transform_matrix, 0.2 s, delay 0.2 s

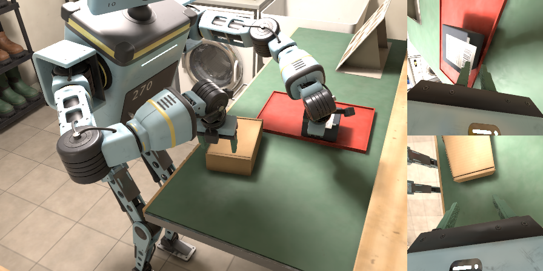R 433 -108 996, -10 32 -94, 95 30 0, 76. L 605 220 924, -15 62 -77, 17 -75 -64, 24. Base. Camera 906 -826 1662, -48 65 -59, 83 56 -5
right matrix: -0.284 0.954 -0.099 0.433 0.899 0.301 0.319 -0.108 0.334 0.001 -0.943 0.996; gripper: 0.076
left matrix: 0.974 0.168 -0.149 0.605 0.225 -0.750 0.622 0.220 -0.007 -0.640 -0.769 0.924; gripper: 0.024
base: 0.000 0.000 0.000

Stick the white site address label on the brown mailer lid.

right matrix: -0.285 0.953 -0.099 0.433 0.899 0.301 0.319 -0.108 0.334 0.002 -0.943 0.997
left matrix: 0.975 0.168 -0.148 0.599 0.224 -0.751 0.621 0.246 -0.007 -0.638 -0.770 0.925
